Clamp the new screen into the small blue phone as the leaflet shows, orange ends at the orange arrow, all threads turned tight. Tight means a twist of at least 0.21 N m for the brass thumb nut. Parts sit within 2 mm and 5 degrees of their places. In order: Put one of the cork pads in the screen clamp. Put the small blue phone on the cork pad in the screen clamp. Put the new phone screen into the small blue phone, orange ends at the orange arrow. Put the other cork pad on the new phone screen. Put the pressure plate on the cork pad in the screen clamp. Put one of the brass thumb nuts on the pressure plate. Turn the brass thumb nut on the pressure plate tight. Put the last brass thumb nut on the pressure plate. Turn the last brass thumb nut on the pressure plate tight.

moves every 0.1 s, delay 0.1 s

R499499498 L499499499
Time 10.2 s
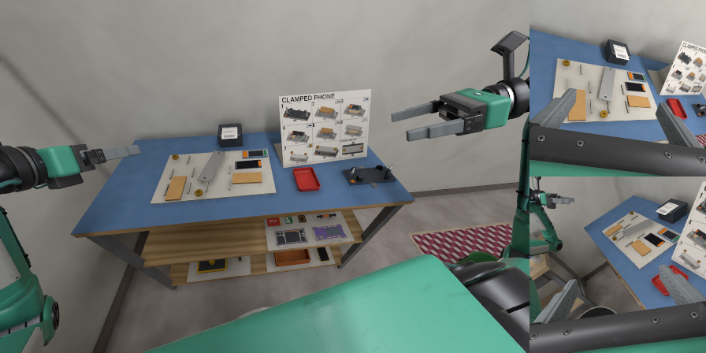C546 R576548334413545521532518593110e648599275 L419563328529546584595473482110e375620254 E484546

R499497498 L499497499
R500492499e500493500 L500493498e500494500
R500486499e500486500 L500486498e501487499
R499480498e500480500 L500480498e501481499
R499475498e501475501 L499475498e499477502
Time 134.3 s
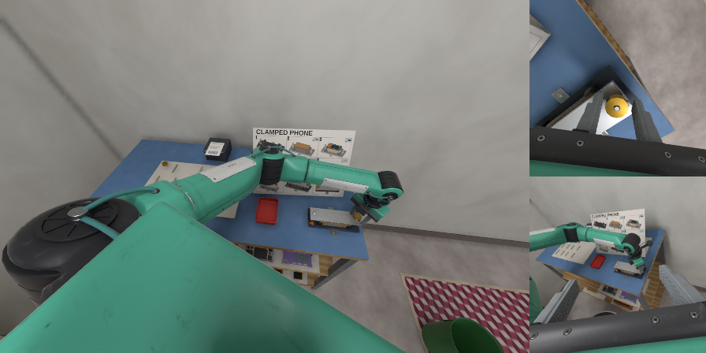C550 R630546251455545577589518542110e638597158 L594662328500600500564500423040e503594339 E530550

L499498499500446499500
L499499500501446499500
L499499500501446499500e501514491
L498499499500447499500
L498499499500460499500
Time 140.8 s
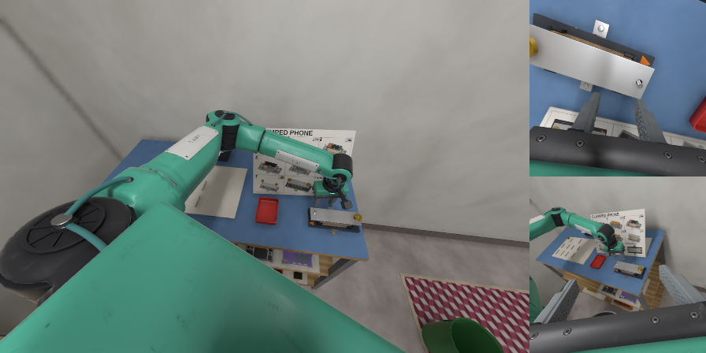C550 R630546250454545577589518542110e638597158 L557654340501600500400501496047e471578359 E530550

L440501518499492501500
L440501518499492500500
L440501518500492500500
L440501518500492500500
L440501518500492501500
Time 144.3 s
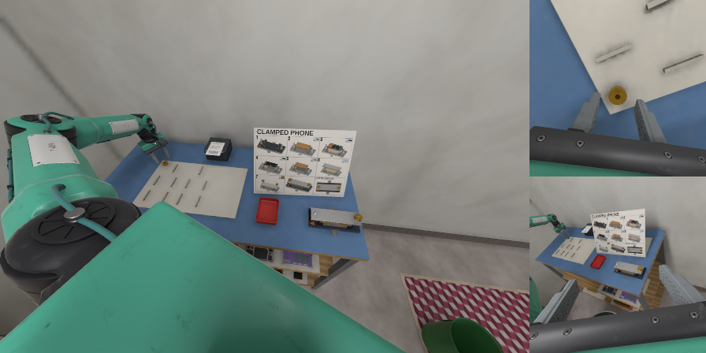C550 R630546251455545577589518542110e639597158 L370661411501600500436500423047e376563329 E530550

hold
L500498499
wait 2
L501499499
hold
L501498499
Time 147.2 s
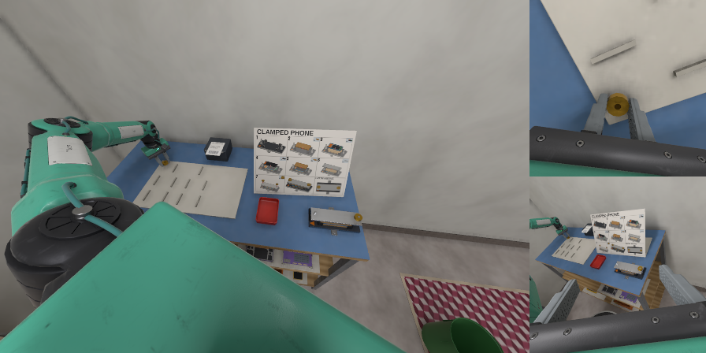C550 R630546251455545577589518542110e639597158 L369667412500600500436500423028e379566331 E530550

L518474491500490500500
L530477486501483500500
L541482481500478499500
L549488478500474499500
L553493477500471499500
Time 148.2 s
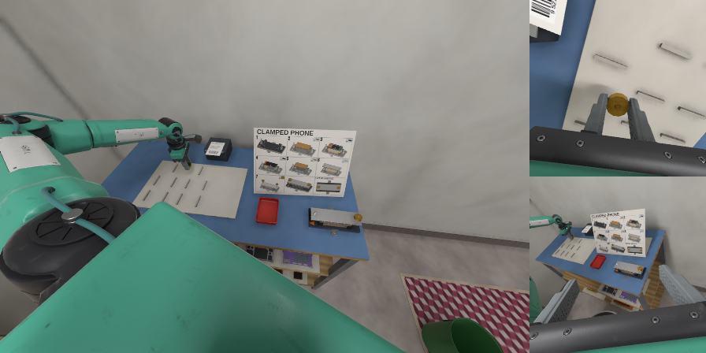C550 R630546251455545577589518542110e639597158 L412656393500600500512500401028e370559322 E530550

L555497476500469499500
L555497476500469500500e511503515
L555497476500470500500e515503518
L555496477500470499500e516503519
L554497476500470499500
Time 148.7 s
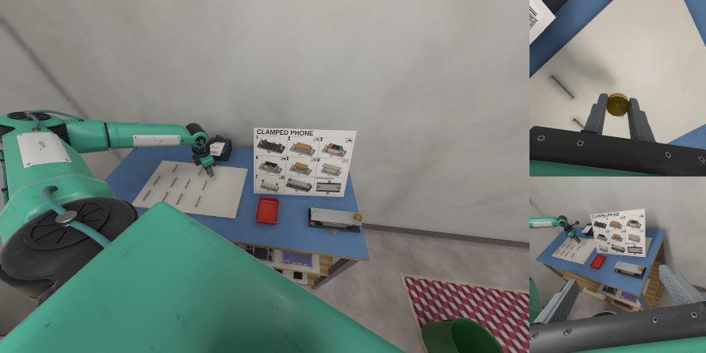C550 R630546251455545577589518542110e639597158 L441655381500600500562500421028e375561328 E530550

L555496476500470499500
L555496476500470499500
L555497476500469499500
L554497476500469499500
L554497476500470499500e537511526
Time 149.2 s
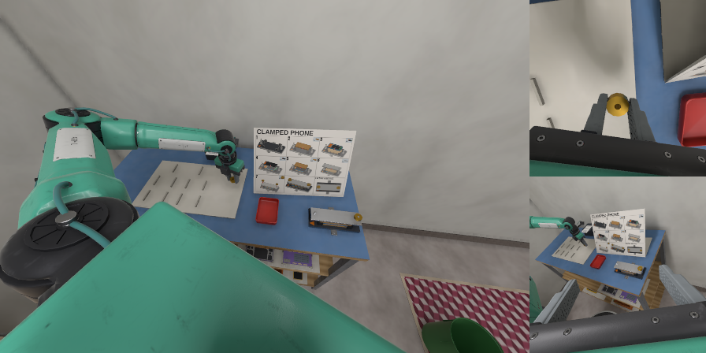C550 R630546251455545577589518542110e639597158 L470654369501600500594500465028e386565339 E530550

L554497476500470499500e540510526
L555496476500470499500
L555497476500470499500
L554497476500470499500
L554497475500470499500e551514518
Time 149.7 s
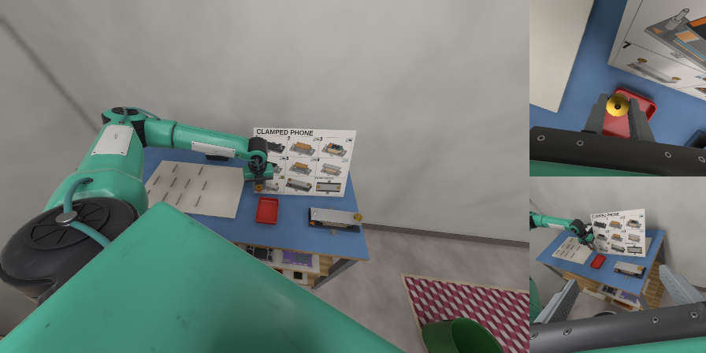C550 R630546251455545577589518542110e639597158 L499653357500600500598499518028e407571352 E530550

L554496476500470499500e554512516
L554496476500470499500
L554497476500470499500
L553497476500471499500
L549499477500474499500
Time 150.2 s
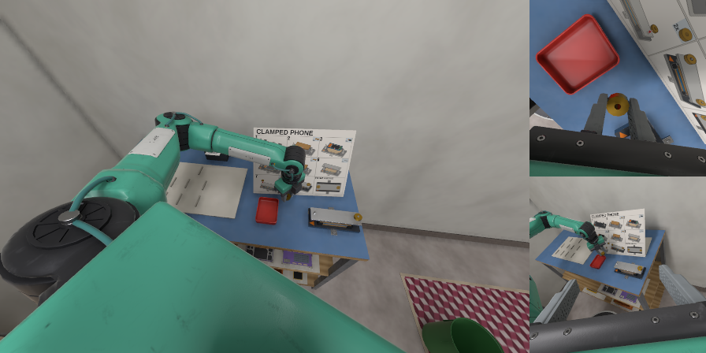C550 R630546250455545577589518542110e638597158 L527652344500600500575500566028e435579359 E530550

L545499479500478498500e549512498
L539501482500483499500e543508497
L534501485500488499500
L528502487500492499500
L523502489500495499500
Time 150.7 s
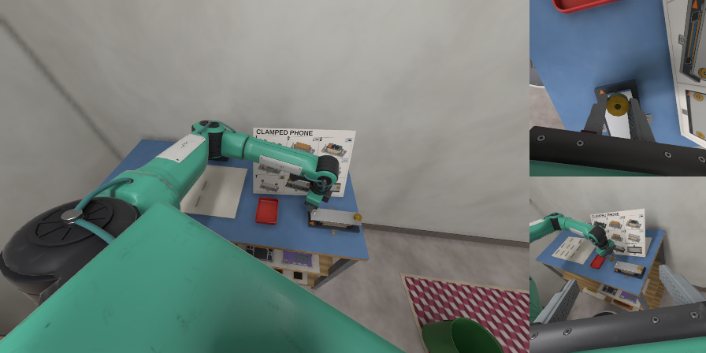C550 R630546250455545577589518542110e638597158 L549653335500600500549500587028e459585358 E530550

L517503492500497499500
L512502494
L505501497
L501499498500500500500
hold
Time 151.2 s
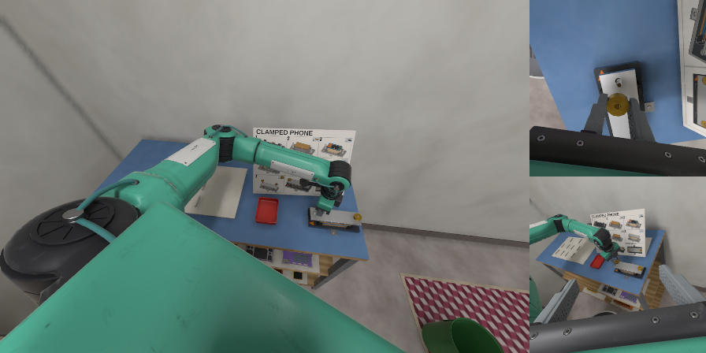C550 R630546251455545577589518542110e638597158 L556654332501600500546500589028e467588356 E530550

hold
hold
hold
L498499500
L497500501
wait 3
L498499500
L496500500
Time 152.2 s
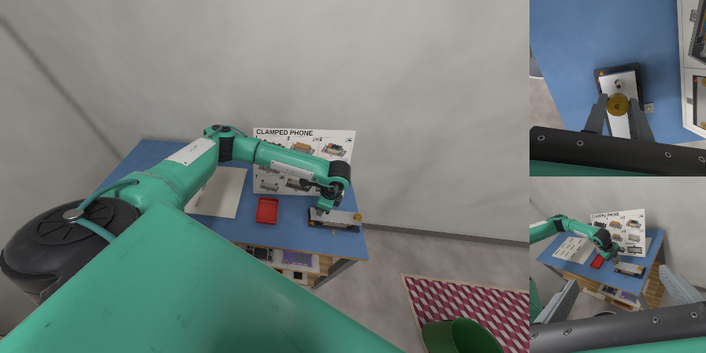C550 R630546251455545577589518542110e638597158 L556654332501600500546500589028e467588356 E530550

L495501501
L494501501
L494501501
L494501501
L495501502
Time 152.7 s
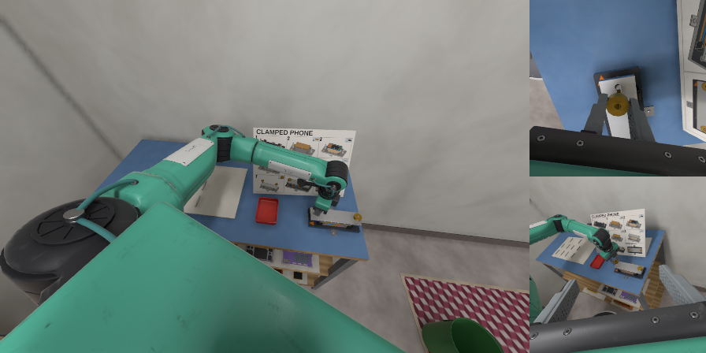C550 R630546251455545577589518542110e638597158 L554655333501600500546500589028e465588357 E530550

L495501502
L494501502
L494501501
L496501501
L498502500
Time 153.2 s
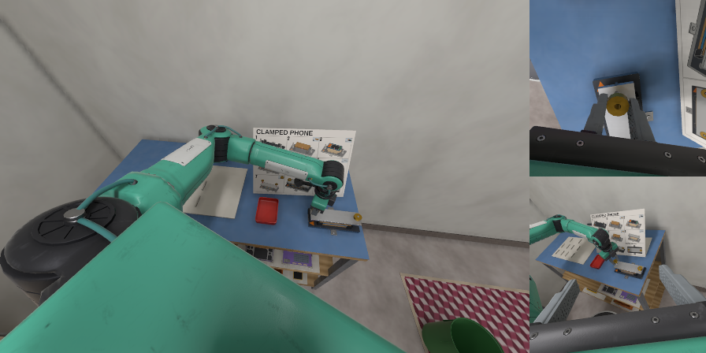C550 R630546251455545577589518542110e638597158 L552656334501600500546500589028e463589357 E530550

L500503499
L501503499
L500503499
L499504499
L499505500
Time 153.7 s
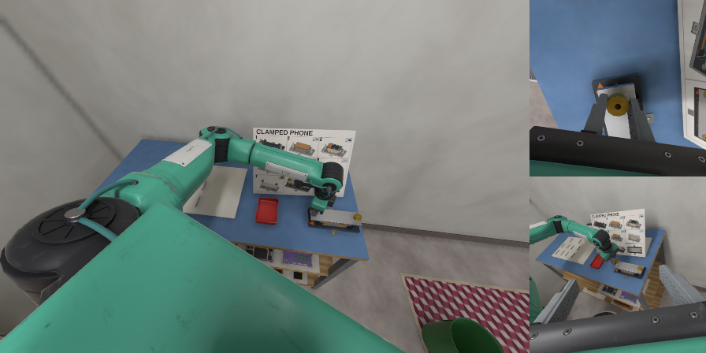C550 R630546250455545577589518542110e638597158 L552658334500600500546500589028e463590356 E530550

L499505500
L499504500
L498504499
L498503499
hold
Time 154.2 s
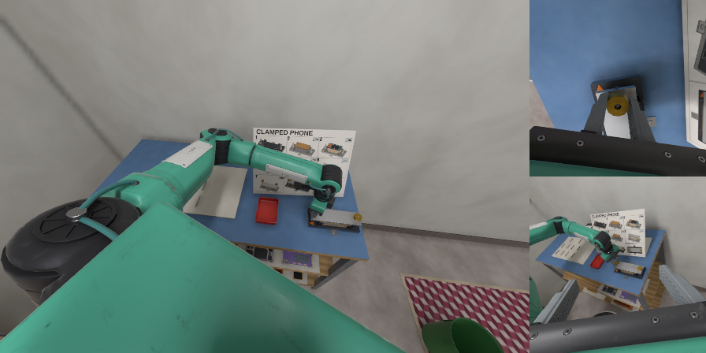C550 R630546251455545577589518542110e638597158 L552660334500600500546500589028e463591356 E530550

hold
L499499500
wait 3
L499501500501522500500
L498503500501544501500
L498503500501553501500
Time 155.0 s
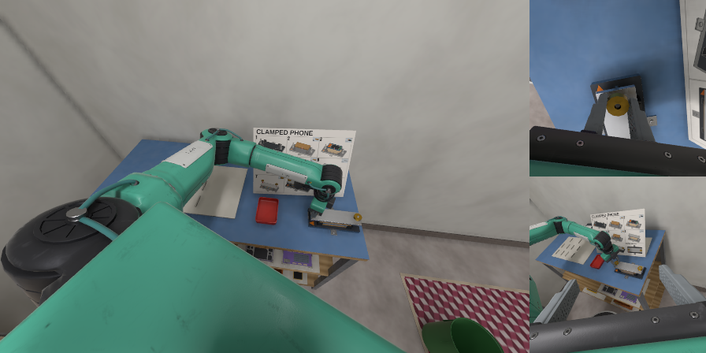C550 R630546251455545577589518542110e638597158 L552660334501600500555500583028e464590356 E530550

L498503499500554501500
L498503499500555501500e506486504
L498503499501555502500
L498503499501555502500
L498503500501554502500
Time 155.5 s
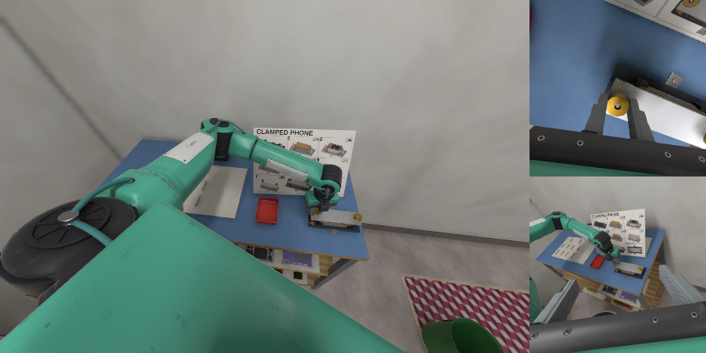C550 R630546251455545577589518542110e638597158 L553660334501600500600499501027e466583359 E530550

L498503500501554502500
L498503500501555502500
L498503500501555502500
L498503500501555502500e507489501
L498502500501555502500
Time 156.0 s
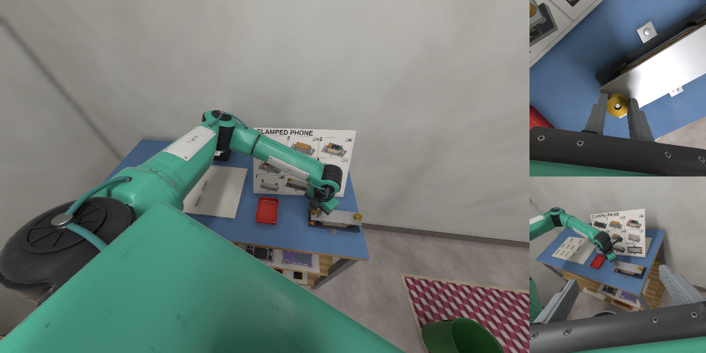C550 R630546251455545577589518542110e638597158 L553661334501600500557499418027e468578360 E530550

L498502500501555502500
L498502500502555502500
L498502500502555502500
L498502500501554501500e509489500
L498502500501554501500
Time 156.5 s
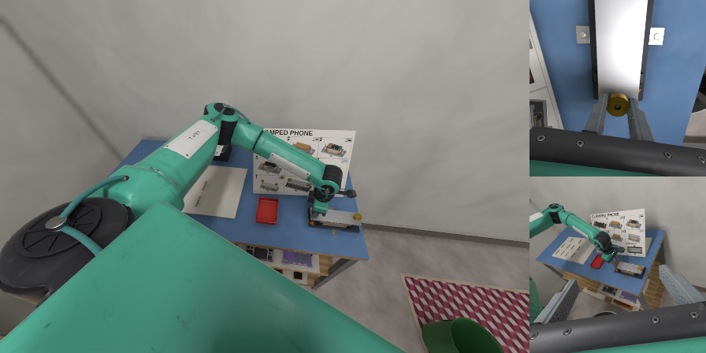C550 R630546251455545577589518542110e638597158 L553661334501600500463500407027e470572360 E530550

L498502500501555501500
L498502500501555502500
L498502500502555502500
L498502501501554502500
L498502501501554502500
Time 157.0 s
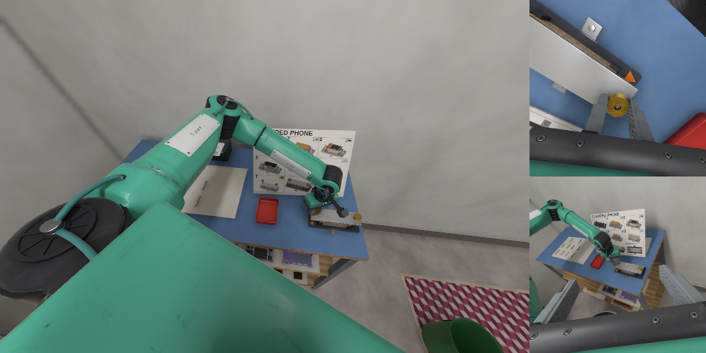C550 R630546251455545577589518542110e638597158 L553661334501600500402501479027e472567361 E530550

L498502501501555502500
L498502501501555502500
L498502501501555502500e508491499
L498502501501554502500
L498502501502551502500
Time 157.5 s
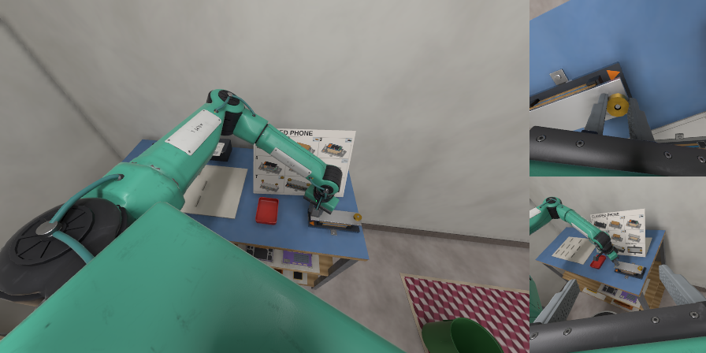C550 R630546251455545577589518542110e638597158 L553661334501600499429501570027e474563361 E530550

L498502501502533502500
L498502500501513501500
hold
hold
L499499500500500500500
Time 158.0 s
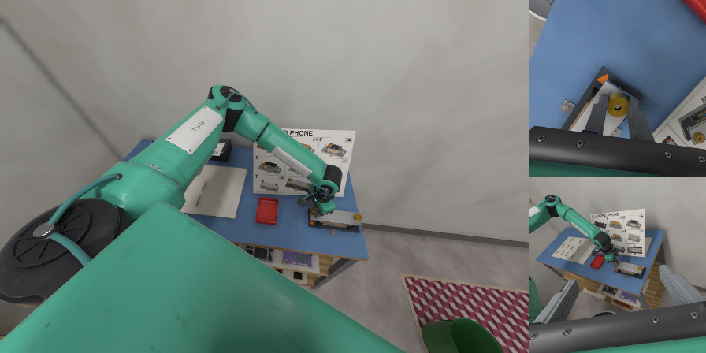C550 R630546251455545577589518542110e638597158 L552661333501600499470501595027e475561361 E530550

hold
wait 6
L499499500500500500513
hold
hold
L498500499501486500500
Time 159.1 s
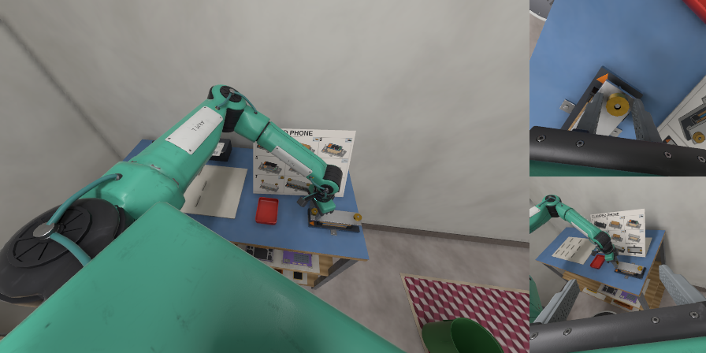C550 R630546251455545577589518542110e638597158 L552661334501600499470501595040e475561360 E530550

L498502500501465500500
L498502500500451499500
L498501500500447498500
L498499499500446498500e497507500
L498499499499446499500
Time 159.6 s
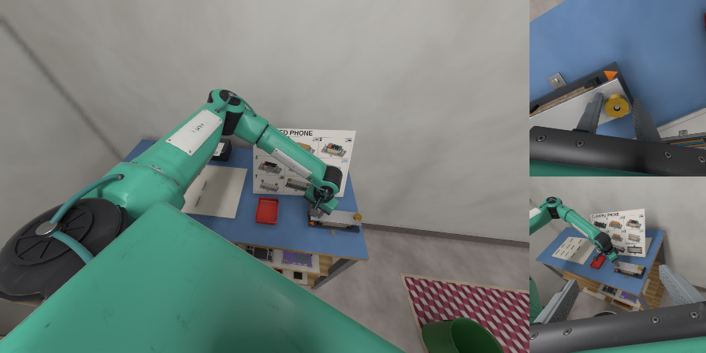C550 R630546250455545577589518542110e638597158 L552662334500600501420500560040e474564360 E530550

L499500500499446499500
L499500500500446498500
L499499500500446498500e497506500
L499499499500446498500
L499499499500446499500
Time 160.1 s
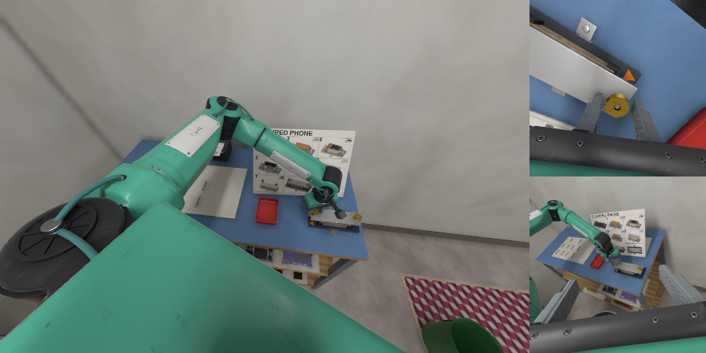C550 R630546250455545577589518542110e638597158 L552662334500600500406500467040e472568360 E530550

L498500499499446499500
L499499500500446498500
L499500500500446498500e497508499
L499499500500446498500
L498499500500446499500
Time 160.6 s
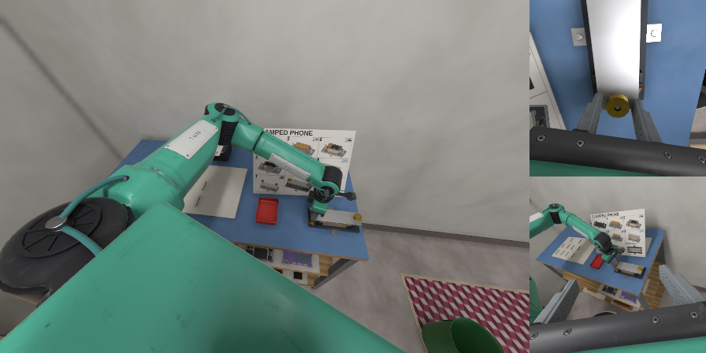C550 R630546251455545577589518542110e638597158 L552662333500600500475500403040e470573360 E530550

L498499499500446499500
L499499499500446498500
L499500499500446498500e497511498
L499500500499446499500
L499499500499446499500
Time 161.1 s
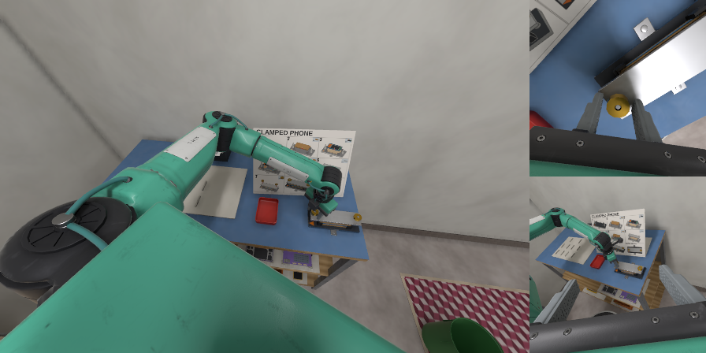C550 R630546250455545577589518542110e638597158 L552662334500600500567500425040e467579359 E530550

L499499499500446498500e496510498
L498499499500446499500
L499499500500446499500
L499500500500446499500
L499500499500446498500
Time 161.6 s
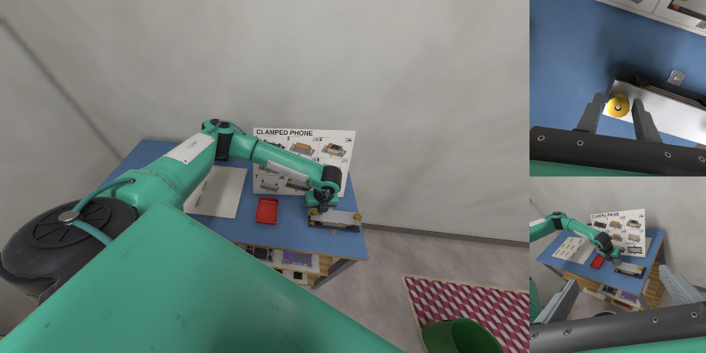C550 R630546250455545577589518542110e638597158 L552662334500600500599500514040e465585358 E530550

L498499499500446499500e497512496
L498499500500447499500
L499499500500460499500
L499500500500480499500
hold
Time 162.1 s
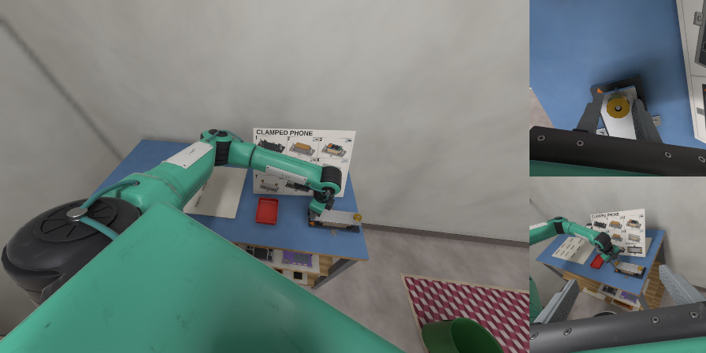C550 R630546251455545577589518542110e638598158 L552662334500600500550499587040e463592356 E530550

L499499499500500500475
hold
hold
hold
hold
